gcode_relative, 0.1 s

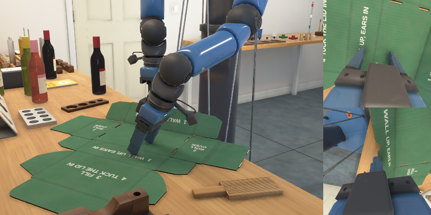R 332 -70 60, -1 0 -100, 100 1 -1, 0. L 542 6 19, 1 -41 -91, -100 -1 0, 70. Base. Camera 1227 413 371, -85 -43 -30, -46 89 0

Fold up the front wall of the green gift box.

T1 G91 G1 X11.9 Y0.1 Z1.0 A0.0 B0.0 C0.0 S0.2
T2 G91 G1 X0.0 Y0.0 Z0.0 A0.0 B0.0 C0.0 S70.0
